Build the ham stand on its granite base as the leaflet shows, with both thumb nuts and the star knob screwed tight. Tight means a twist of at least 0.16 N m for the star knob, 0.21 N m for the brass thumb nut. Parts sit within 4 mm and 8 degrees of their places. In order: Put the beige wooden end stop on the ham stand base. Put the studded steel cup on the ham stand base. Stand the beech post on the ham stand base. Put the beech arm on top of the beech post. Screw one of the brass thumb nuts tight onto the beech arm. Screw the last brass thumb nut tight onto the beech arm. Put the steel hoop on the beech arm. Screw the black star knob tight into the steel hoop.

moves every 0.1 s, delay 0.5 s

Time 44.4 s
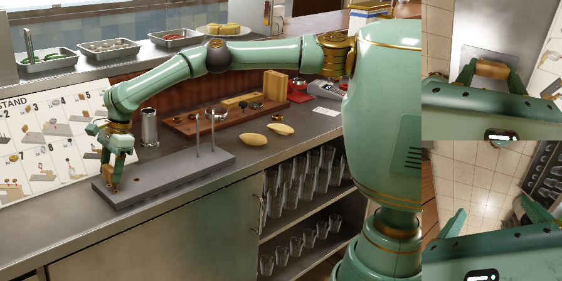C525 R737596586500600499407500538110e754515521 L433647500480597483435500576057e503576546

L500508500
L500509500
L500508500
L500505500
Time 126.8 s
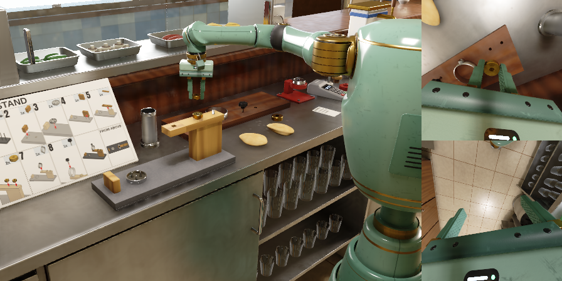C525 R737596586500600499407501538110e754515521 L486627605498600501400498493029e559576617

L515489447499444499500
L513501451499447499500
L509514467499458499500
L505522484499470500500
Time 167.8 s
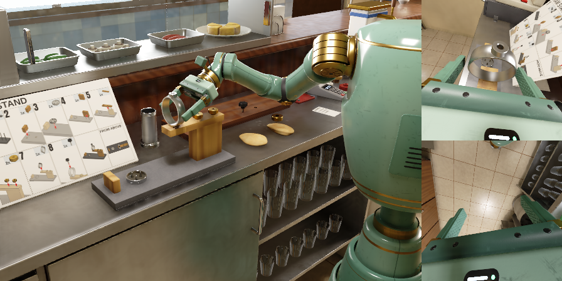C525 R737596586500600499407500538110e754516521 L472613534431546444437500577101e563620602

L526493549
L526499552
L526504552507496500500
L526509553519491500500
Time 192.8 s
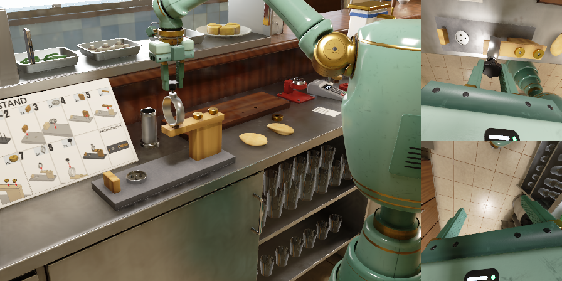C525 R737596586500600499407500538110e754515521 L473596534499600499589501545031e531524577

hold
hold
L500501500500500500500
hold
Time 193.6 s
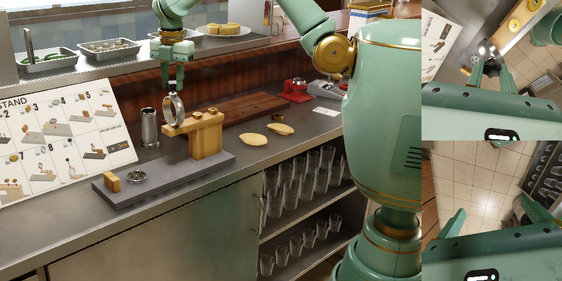C525 R737596586500600499407500538110e754515521 L473596534499600500594501465031e534516567

L500499499500496500500
L500499499500477500500
L500500500500456500500
L500500500501447499500
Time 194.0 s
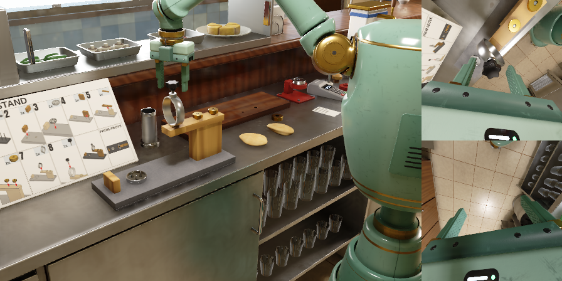C525 R737596586500600499407500538110e754515521 L473597534499600500594500465062e534516568

L500500500501446500500
L500500499500446500500
L500500500500445500500
L500500500500445500500
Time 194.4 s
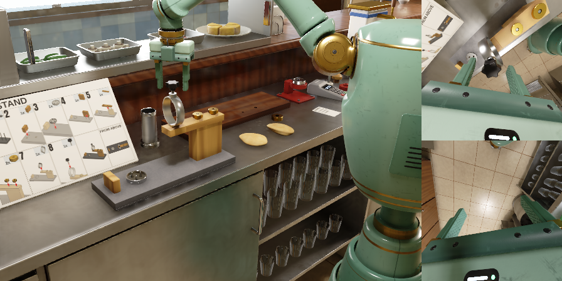C525 R737596586500600500407500538110e754515521 L473596534499600499599501488062e533518570

L500500500500446500500e491528514
L500500500501446500500
L500500500501446500500
L500500499500446499500
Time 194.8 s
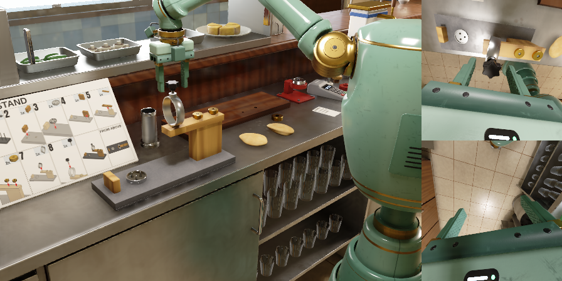C525 R737596586500600500407500538110e754515521 L473596534500600499575501566062e530527579

L500500499500446499500
L500500500500446500500
L500500500500446500500
L500500500500446500500
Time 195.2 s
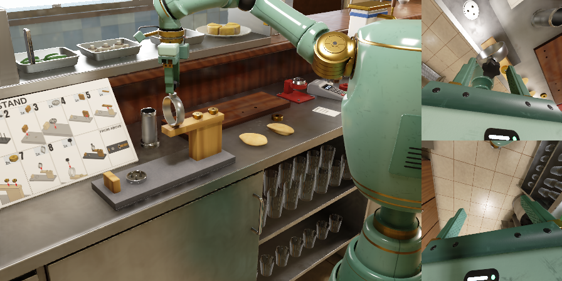C525 R737596586500600500407500538110e754516521 L473596535499600500502500600062e526539585

L500500500501446500500
L500500499501445500500e492523497
L500500499500446499500
L500500500500446499500
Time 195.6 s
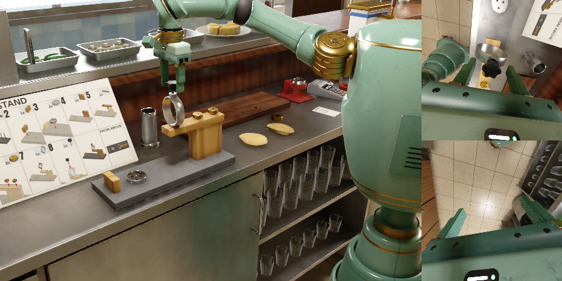C525 R737596586500600499407500538110e754516521 L473596535499600499428500569062e523550588

L500499500500446500500e496512496
L500499499500446500500e498505498
L500500500501446500500e499501499
L500500500500445500500e499500499
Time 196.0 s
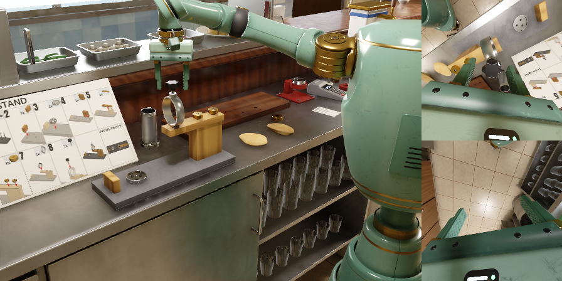C525 R737596586500600499407500538110e754516521 L473596535499600500400499493062e520560588

L500499500500447500500e499500499
L500499500500455500500e500499500
L500500499500465500460
L500500500500481500460
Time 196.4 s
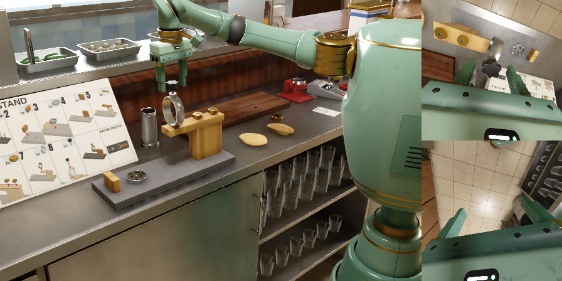C525 R737596586500600499407500538110e754515521 L473595535499600499437499422062e518566586

L500500500500494500460
L500500500500500500484e500496500
L500500500501504500500
L500500500501523500500
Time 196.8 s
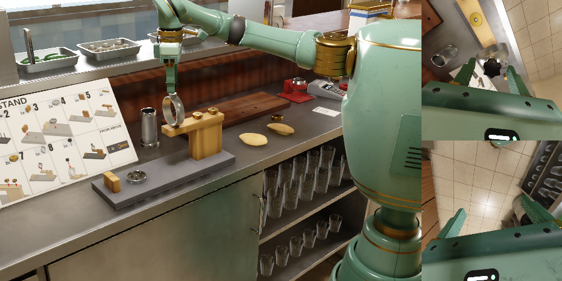C525 R737596586500600499407500538110e754516521 L473595535499600499506500400062e518566586

L500500500500544500500
L500500500500553500500
L500500500500554500500
L500500500500555500500
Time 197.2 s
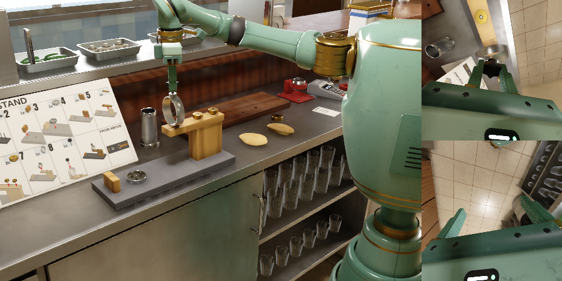C525 R737596586500600499407500538110e754516521 L473595535499600499516500401031e518567586

L500500500500555500500
L500500500500554500500
L500500500500554500500
L500500500500555501500
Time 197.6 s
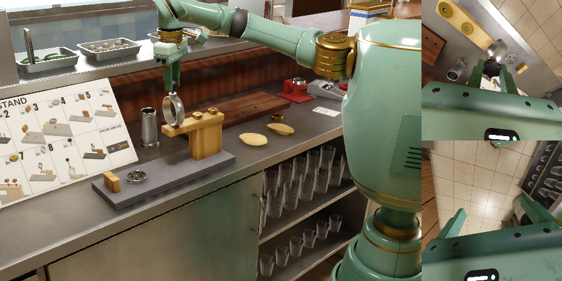C525 R737596586500600499407500538110e754516521 L473595535500600500453500412031e519561587

L500500500500554501500
L500500500500554500500
L500500500500555500500
L500500500501554501500
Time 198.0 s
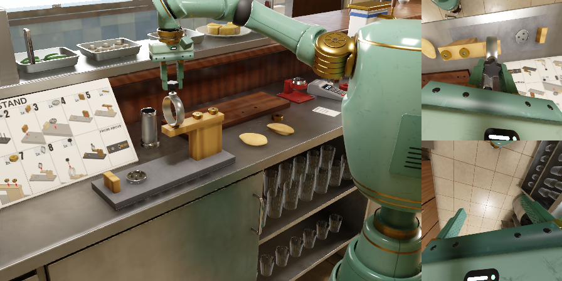C525 R737596586500600499407500538110e754516521 L473596535500600500403500475031e522551587

L500500500501554501500
L500500500500554500500
L499500500500554500500
L499500500501555500500e505484487
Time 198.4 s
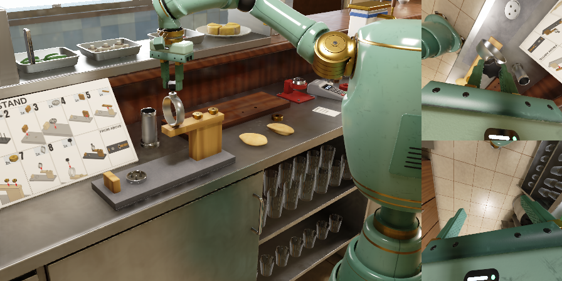C525 R737596586500600499407500538110e754516521 L473596535500600499417500555031e526540585

L500500499501554501500e502494495
L500500500500554501500e502497499
L500500500500555500500e501498498
L500501500500554500500e499501501
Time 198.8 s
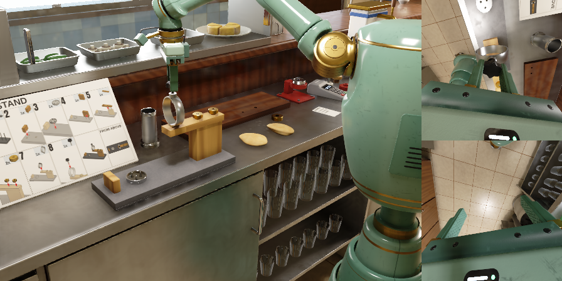C525 R737596586500600499407500538110e754516521 L473596534500600499484501599031e529529580

L500501500500554500500e501497497
L500501500500554500500
L500501500500553500500
L500501499500545500500
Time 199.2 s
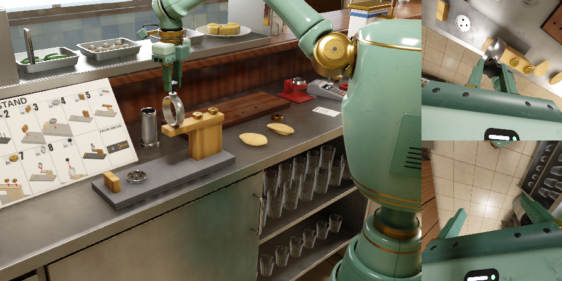C525 R737596586500600499407500538110e754515521 L473596534500600499562501578031e531525576

L499501499500534500500
L499501500500520500500
hold
hold
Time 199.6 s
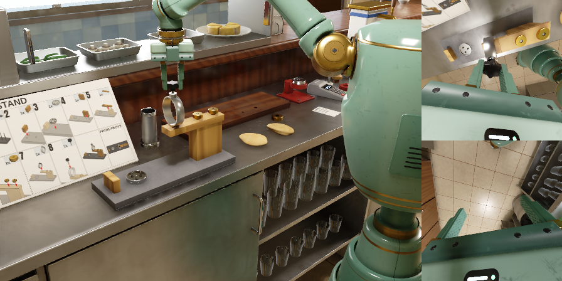C525 R737596586500600499407500538110e754516521 L473596534499600499600501507031e532522574

L500501500500499500531
hold
hold
hold
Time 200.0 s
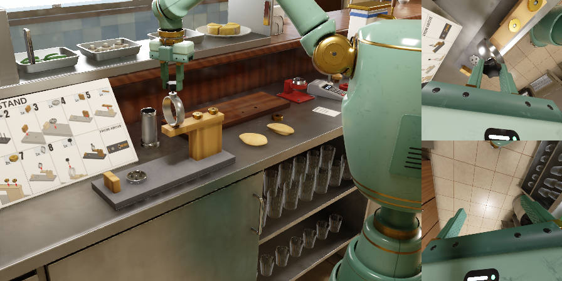C525 R737596586500600499407500538110e754516521 L473596534500600500594500465031e534516566

L500499499500496500500
L500499499500477500500e496509514
L500500500500456500500
L500500500500447500500
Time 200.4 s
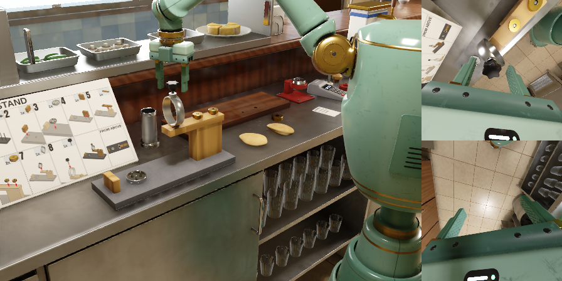C525 R737596586500600499407500538110e754516521 L473597534500600499594500465062e534516566

L500500500501446500500
L500500500501446500500
L500500500500446500500
L500500500500446500500
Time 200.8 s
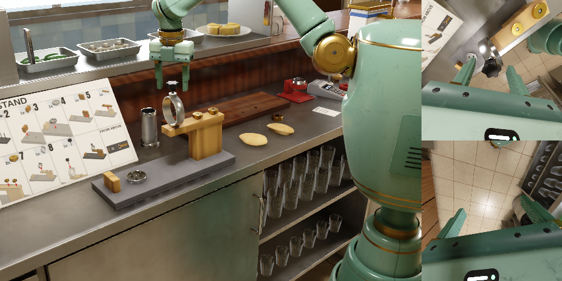C525 R737596586500600500407500538110e754515521 L473596534500600499599500489062e533517568

L500500500500446500500e491528515
L500500499500446500500
L500500499501446500500
L500500500501446500500
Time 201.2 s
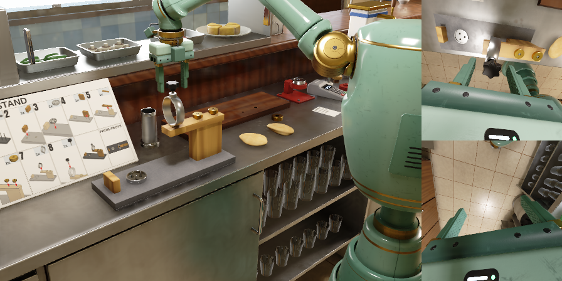C525 R737596586500600499407500538110e754515521 L473596534500600500575500566062e530527578

L500500500500446499500
L500500500500446499500
L500500500500446500500
L500500500500446500500
